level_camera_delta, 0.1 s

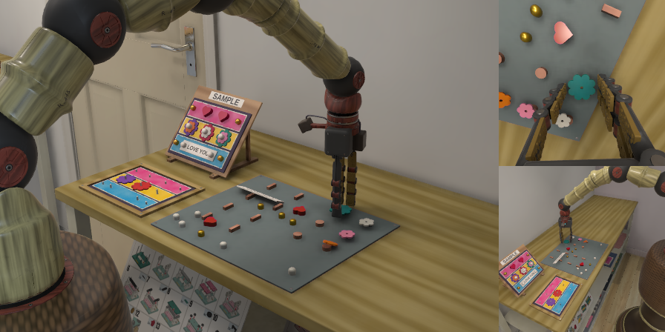R 175 688 1414, 0 100 0, 37 0 93, 51. Base. Camera 716, -1 39 92, 100 3 0

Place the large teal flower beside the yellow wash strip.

R500500500500500500490 B500500500
